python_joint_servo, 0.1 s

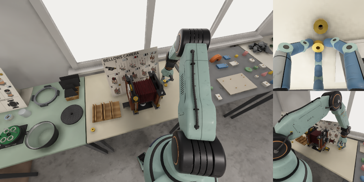R joints 33 58 81 4 37 -82, 477 -325 15, 0 0 -100, 71 71 0, 27, tips 0 -22 147, 19 11 147, -19 11 147. Torso joints 310. Base. Camera 33 177 771, 50 -26 -83, -46 -89 0
arm.servo_j([0.578, 1.010, 1.411, 0.077, 0.645, -1.424])
arm.gripper.move(0.027)
arm.move_thumb(0.000, -0.022, 0.147)
arm.move_index(0.019, 0.011, 0.147)
arm.move_middle(-0.019, 0.011, 0.147)
torso.move(0.310)
base.move(0.000, 0.000, 0.000)

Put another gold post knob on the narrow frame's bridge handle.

arm.gripper.move(0.007)
arm.move_thumb(0.000, -0.016, 0.147)
arm.move_index(0.013, 0.007, 0.147)
arm.move_middle(-0.013, 0.007, 0.147)
